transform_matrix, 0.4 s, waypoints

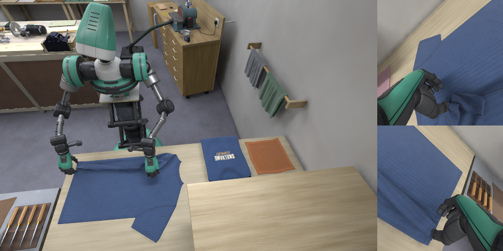R 499 -253 60, -26 -1 -96, 96 -1 -26, 40, tips 15 20 125, 21 74 126, 4 74 125, -13 75 122, -28 76 109. L 589 215 80, -25 1 -97, -97 1 25, 32, tips 15 -25 124, 21 -72 125, 4 -72 125, -13 -70 122, -28 -72 109. Base. Camera 1129 353 1126, -63 10 -77, 13 99 2
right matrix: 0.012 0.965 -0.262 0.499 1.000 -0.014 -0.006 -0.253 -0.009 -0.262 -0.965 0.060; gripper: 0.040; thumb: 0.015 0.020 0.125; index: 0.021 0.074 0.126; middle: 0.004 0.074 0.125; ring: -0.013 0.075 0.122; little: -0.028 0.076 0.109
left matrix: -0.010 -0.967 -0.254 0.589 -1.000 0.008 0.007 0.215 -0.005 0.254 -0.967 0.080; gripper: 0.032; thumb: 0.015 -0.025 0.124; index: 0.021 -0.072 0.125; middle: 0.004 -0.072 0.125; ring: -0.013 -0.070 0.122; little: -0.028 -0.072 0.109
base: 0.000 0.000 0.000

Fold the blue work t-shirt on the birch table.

right matrix: -0.125 0.981 -0.149 0.503 0.992 0.123 -0.024 -0.253 -0.005 -0.151 -0.989 0.087; thumb: 0.015 0.019 0.125; ring: -0.012 0.074 0.122; little: -0.028 0.077 0.109
left matrix: -0.009 -0.989 -0.147 0.537 -1.000 0.008 0.006 0.209 -0.005 0.147 -0.989 0.094; gripper: 0.019; thumb: 0.015 -0.029 0.124; index: 0.021 -0.066 0.125; middle: 0.004 -0.066 0.125; ring: -0.013 -0.063 0.122; little: -0.028 -0.066 0.109
